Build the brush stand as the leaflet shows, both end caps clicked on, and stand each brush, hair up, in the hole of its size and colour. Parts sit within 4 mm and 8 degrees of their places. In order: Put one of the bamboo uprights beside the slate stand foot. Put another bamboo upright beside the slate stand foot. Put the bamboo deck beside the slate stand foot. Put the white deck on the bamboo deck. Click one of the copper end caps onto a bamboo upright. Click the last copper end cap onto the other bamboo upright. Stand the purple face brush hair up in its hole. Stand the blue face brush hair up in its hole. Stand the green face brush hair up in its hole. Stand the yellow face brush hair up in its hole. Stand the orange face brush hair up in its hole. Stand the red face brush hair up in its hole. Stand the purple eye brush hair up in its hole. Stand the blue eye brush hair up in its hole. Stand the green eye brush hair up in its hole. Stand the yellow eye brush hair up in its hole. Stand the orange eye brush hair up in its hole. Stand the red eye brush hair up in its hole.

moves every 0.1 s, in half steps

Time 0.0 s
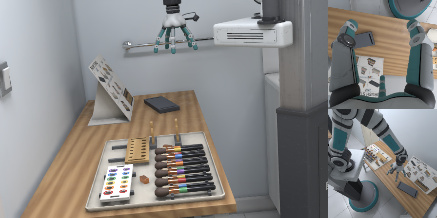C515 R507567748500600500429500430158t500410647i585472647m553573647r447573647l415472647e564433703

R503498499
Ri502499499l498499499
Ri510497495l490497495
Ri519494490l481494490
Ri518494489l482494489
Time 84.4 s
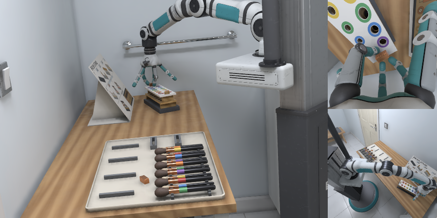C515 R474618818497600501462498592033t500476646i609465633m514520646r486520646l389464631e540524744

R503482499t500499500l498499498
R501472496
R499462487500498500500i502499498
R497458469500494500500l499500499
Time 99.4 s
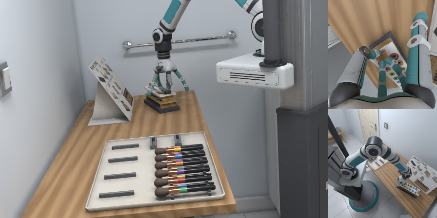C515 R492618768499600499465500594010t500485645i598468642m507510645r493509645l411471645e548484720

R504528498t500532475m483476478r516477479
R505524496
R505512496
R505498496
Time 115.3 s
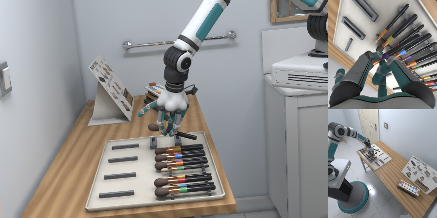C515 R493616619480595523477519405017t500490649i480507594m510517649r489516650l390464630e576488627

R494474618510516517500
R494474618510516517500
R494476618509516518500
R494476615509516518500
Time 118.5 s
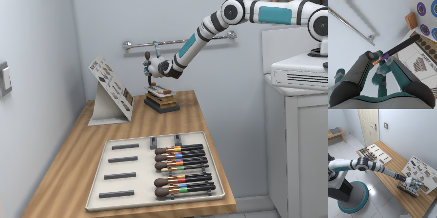C515 R473595807455505589411500455017t500490649i480507594m510517649r489516650l390464630e568531701

R494508513
hold
R502498501
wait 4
R504498498
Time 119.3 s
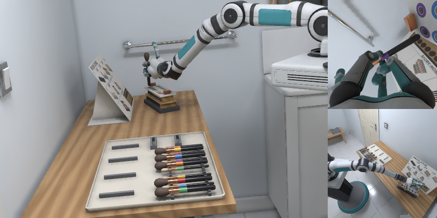C515 R472596808455505589411500455017t500490649i480507594m510517649r489516650l390464630e568535702

hold
hold
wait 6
R503502499499500497500
R504508498
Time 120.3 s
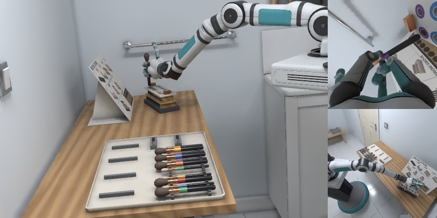C515 R473597808455506589411501455017t500490649i480507594m510517649r489516650l390464630e568535702

R504514498499500497500
R504520501
R504528501
R503534499
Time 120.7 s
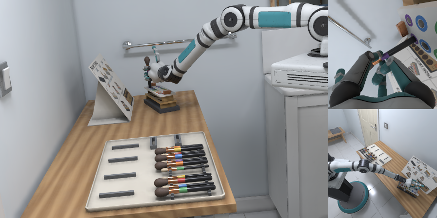C515 R473602808455507589411502455017t500490649i480507594m510517649r489516650l390464630e568538702

R503536499497500498500
R503534499492500494500
R503530499484500491500
R503526499481500492500
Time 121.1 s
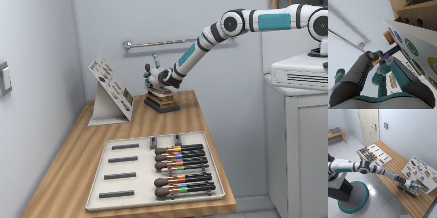C515 R473610808456516588411503455017t500490649i480507594m510517649r489516650l390464630e568542702

R504518501483500493500
R504514501487500494500
R502506501
R503502499
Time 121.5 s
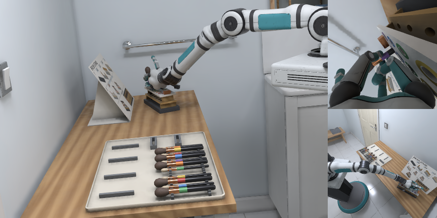C515 R473614808457524587411503455017t500490648i480507594m510517649r489516650l390464630e568542702

hold
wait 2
Rt500496500m503501500r497502500
Rm504501500
Rt500496500m505500500r496501500
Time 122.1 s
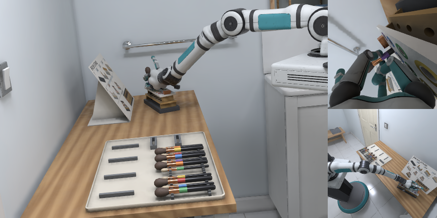C515 R473614808456523587411503455021t500487648i480507594m512517649r487517650l390464630e568542702

Rt500496500m503502500r497502500
Rt500496500m500501499r499503500
Rt500497499m498501499r500502499
Rt500500499m498499499r501500499
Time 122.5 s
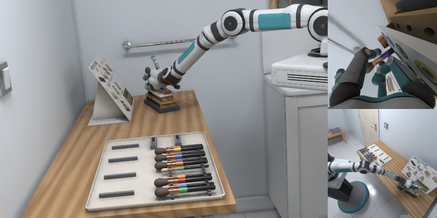C515 R473614808456524587411503455027t500483648i480507594m514518648r485520650l390464630e568542702

Rt500501499m498498499r501499499
Rt500501499r502498498
Rm499499499
Rr502498498
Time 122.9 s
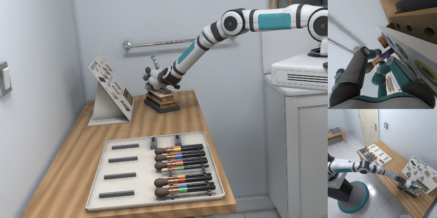C515 R473614808456524587411503455023t500484647i480507594m512516647r487518648l390464630e568542702

hold
hold
R507494493
R510492485498500499500
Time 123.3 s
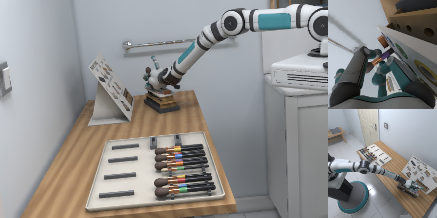C515 R473614807456524587411503455022t500484647i480507594m512516647r488517647l390464630e568541702

R513488470497498498500
R519486455495498497500
R521482434491498492500
R520480414486496485500
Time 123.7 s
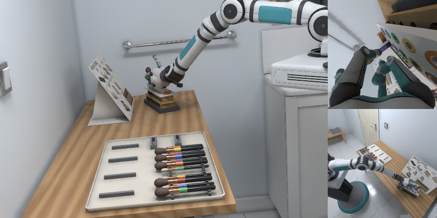C515 R476611798456528585412504453022t500484647i480507594m512516647r488517647l390464630e568528699

R519478399479494481500
R515478387475492476500
R514480381474490475500
R514482378475488476500
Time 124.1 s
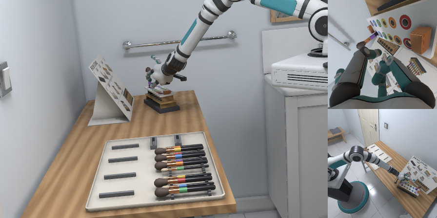C515 R479608778457545578415510448022t500484647i480507594m512516647r488517647l390464630e570507689

R514486378476488479500
R513488375479486481500
R513490375481484482500
R515492377481484482500
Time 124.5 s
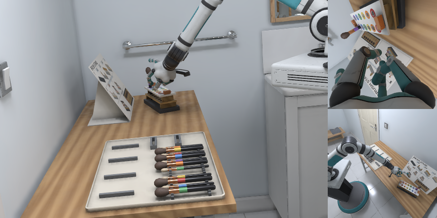C515 R482606748458565564424513437022t500484647i480507594m512516647r488517647l390464630e574493678

R514494378483484483500
R512496377484484484500
R513498375486482485500
R513500375486482485500
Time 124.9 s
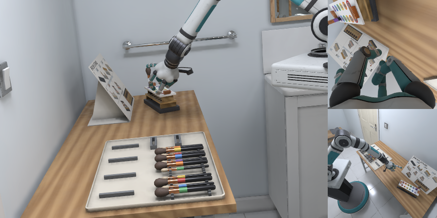C515 R485605721460576551433514427022t500484647i480507594m512516647r488517647l390464630e578484668

R513502375489482485500
R513504375489482485500
R513506375490480483500
R512508377490480483500
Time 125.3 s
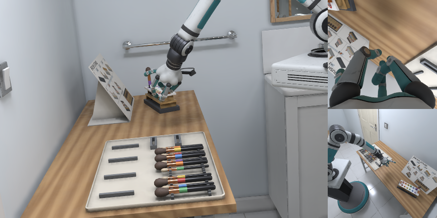C515 R488607694463584540446516418022t500484647i480507594m512516647r488517647l390464630e580480658

R512510377491480482500
R512512377493480483500
R512514377491480482500
R512516377491480482500
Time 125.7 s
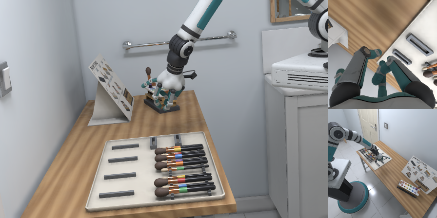C515 R490610668469590531460517410022t500484647i480507594m512516647r488517647l390464630e580479649

R511518379489480480500
R512520380490480479500
R511520379489480478500
R512522380487480476500
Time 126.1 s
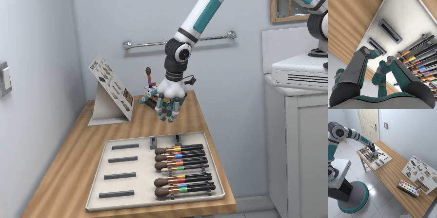C515 R493614641480596521477516404022t500484647i480507594m512516647r488517647l390464630e578483640

R511524381485480475500
R511526381483480476500
R511530389483480476500
R509532402483482479500
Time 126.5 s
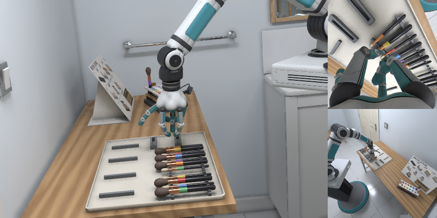C515 R496621615496600509494508401022t500484647i480507594m512516647r488517647l390464630e572490631

R506532424485486483500
R505530447489492488500
R504526473495496494500
R503518492497498498500
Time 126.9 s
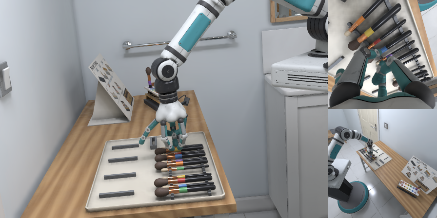C515 R497627603505600502502501400022t500484647i480507594m512516647r488517647l390464630e568498626

R503506499
hold
R502498501
hold
hold
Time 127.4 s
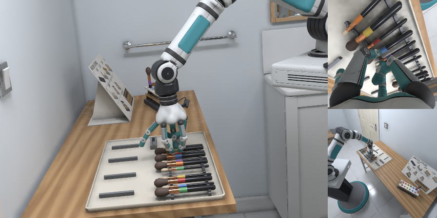C515 R497629603505600501502500400022t500484647i480507594m512516647r488517647l390464630e567499626

hold
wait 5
R503512499
R502526501
R503534502
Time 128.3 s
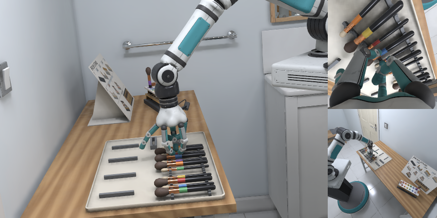C515 R497632603506600501502501400022t500484647i480507594m512516647r488517647l390464630e566501626

R502530501
R503518499
hold
hold
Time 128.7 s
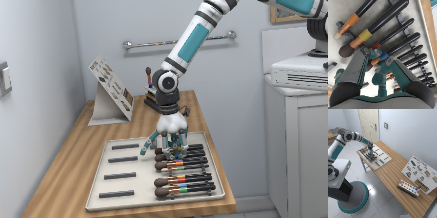C515 R497636603506600501502500400022t500484647i480507594m512516647r488517647l390464630e565503625

hold
Rt500505500m498497500r502497500
hold
Rt500505500
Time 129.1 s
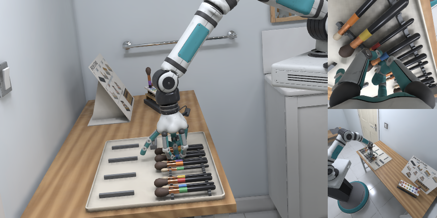C515 R497636603505600501502500400018t500487647i480507594m511515647r489515647l390464630e565503625

Rt500505499m498498500r502497500
Rt500506499
hold
Rt500506499m498497500r501497500
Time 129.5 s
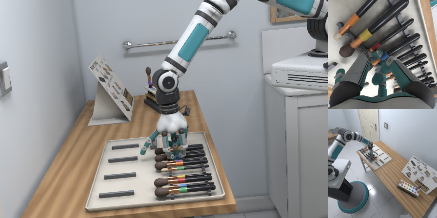C515 R497636603505600501502500400017t500488649i480507594m510515648r490515648l390464630e565503625

Rt500507498m499497500r500496500
Rt500510496
hold
hold
R503494499
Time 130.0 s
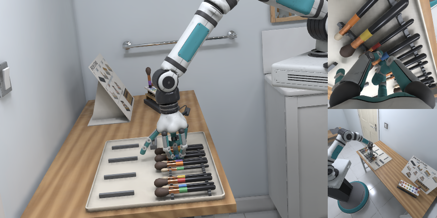C515 R497636603505600501502501400016t500489649i480507594m510516649r490515649l390464630e565503626

R502484501
R500470507499500502500
R499458519499502504500
R493452541499506509500
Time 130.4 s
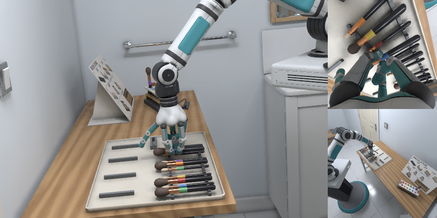C515 R496629606503600500501500400017t500490649i480507594m510517650r489516650l390464630e567499627

R487452564498510513500
R480456588496514519500
R479462605497516522500
R480464613499516523500
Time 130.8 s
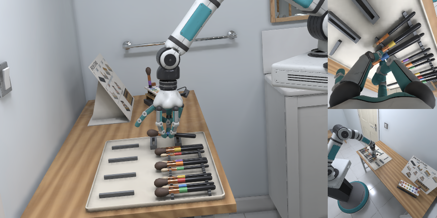C515 R491621625489599498491497400017t500490649i480507593m510517650r489516650l390464630e572490637

R479466615499516526500
R481466616501516527500
R484468615503516527500
R485468613503516527500
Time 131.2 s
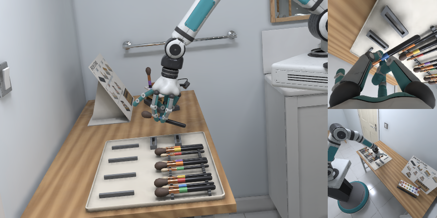C515 R486614650470595501480494402017t500490649i480507593m510517650r489516650l390464630e577483648

R486470615503516527500
R488472616505516528500
R491472615506516526500
R491472615507516525500
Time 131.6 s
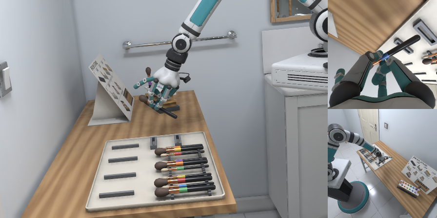C515 R482608675452588508470492405017t500490649i480507593m510517650r489516650l390464630e581479658

R493474616509516526500
R494474618509514526500
R496476621511514527500
R499476625512516525500
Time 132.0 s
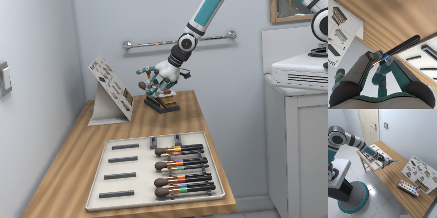C515 R480603700438576519461492408017t500490649i480507593m510517650r489516650l390464630e583479666

R500478626513516524500
R502478623515514525500
R504480622515514525500
R504480622516516526500
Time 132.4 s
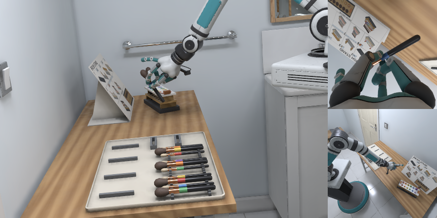C515 R479598727429562533453493412017t500490649i480507593m510517650r489516650l390464630e584482675

R505482620517514524500
R507482619518514522500
R507482619518514522500
R509486618520514524500
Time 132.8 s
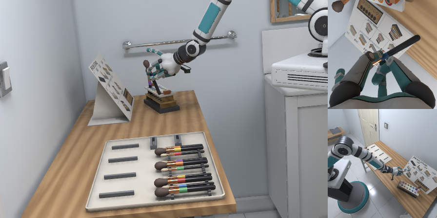C515 R479594754424544548445496417017t500490649i480507593m510517650r489516650l390464630e582488686

R510488619520512524500
R512488620522512525500
R513488618523512526500
R510492612523510523500
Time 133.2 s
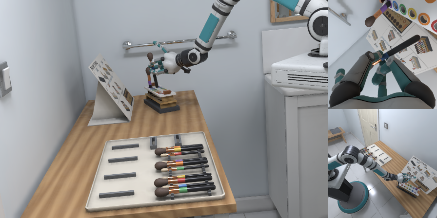C515 R481592780422521559439498421017t500490649i480507593m510517650r489516650l390464630e581500697

R506496604522510520500
R499502587517508517500
R489512568512506511500
R483516546507504507500
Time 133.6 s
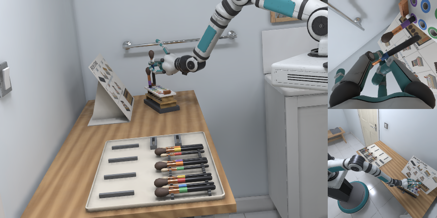C515 R479593798424506565435500424017t500490649i480507594m510517650r489516650l390464630e579515707

R481518528
R484514516
R490508510
hold
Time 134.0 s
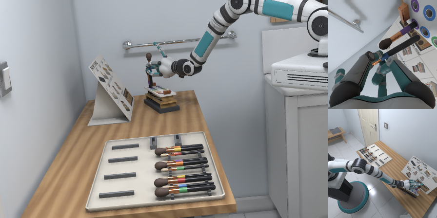C515 R476596801424505565435500424017t500490649i480507593m510517650r489516650l390464630e577523709

R500500500
R501498498
hold
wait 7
R506502499501500498500
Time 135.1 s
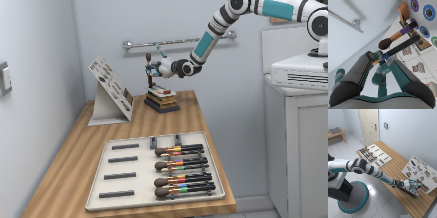C515 R476596801424505565435500424017t500490649i480507593m510517650r489516650l390464630e577523708

R506508499503500495500
R506514499503498495500
R503520499
R503528499
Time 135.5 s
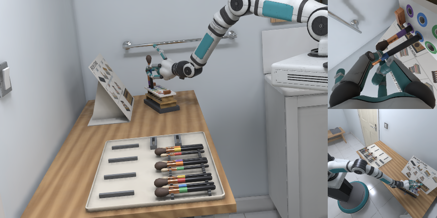C515 R476599801424506565435503424017t500490649i480507593m510517650r489516650l390464630e577525709

R503534499
R503536499496500495500
R503536499492500490500
R502530501485500483500
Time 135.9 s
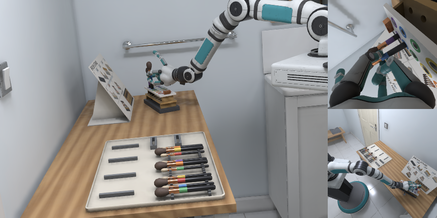C515 R476607801424511564436504424017t500490649i480507593m510517650r489516650l390464630e576529710

R502528501480500476500
R502518501482500480500
R503514499486500485500
hold
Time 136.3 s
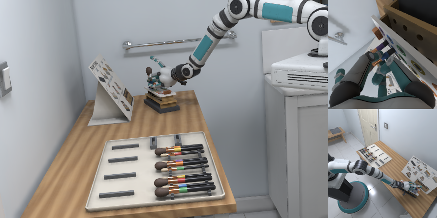C515 R476614801427529562436503423017t500490649i480507593m510517650r489516650l390464630e577527709

R503500499498500496500
R503498499
hold
Rt500496500m504501500r497502500
